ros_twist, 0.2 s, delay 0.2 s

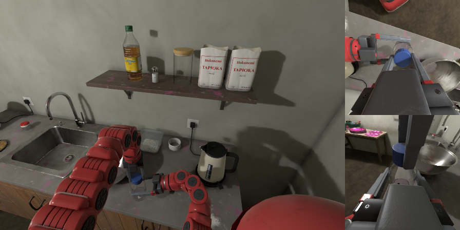R 631 -137 138, 56 77 -31, 81 -58 0, 69. L 625 -145 203, -1 0 -100, 39 92 0, 46. Camera 161 -49 841, 71 -44 -55, -52 -85 0

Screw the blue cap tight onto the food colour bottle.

right_twist: {linear: {x: 0.000, y: 0.000, z: 0.000}, angular: {x: 0.00, y: 0.00, z: 0.00}}
right_gripper: {position: 0.059}
left_twist: {linear: {x: 0.000, y: 0.000, z: 0.000}, angular: {x: 0.00, y: 0.00, z: 0.00}}
left_gripper: {position: 0.024}
